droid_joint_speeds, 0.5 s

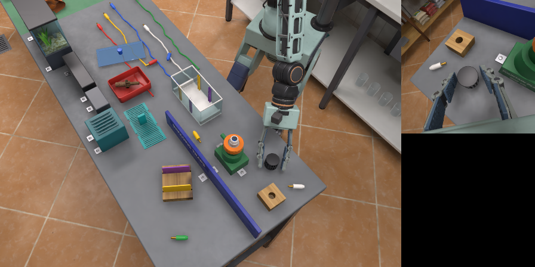R joints -7 25 21 123 51 -10 125, 545 248 35, 57 27 -78, 43 -90 0, 58. Torso joints 293. Base. Camera 1028 313 963, -41 -29 -86, -56 83 -1

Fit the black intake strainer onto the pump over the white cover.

[0.00, 0.00, 0.00, 0.00, 0.00, 0.00, 0.00, 0.81, 0.000, 0.000, 0.000, 0.000]
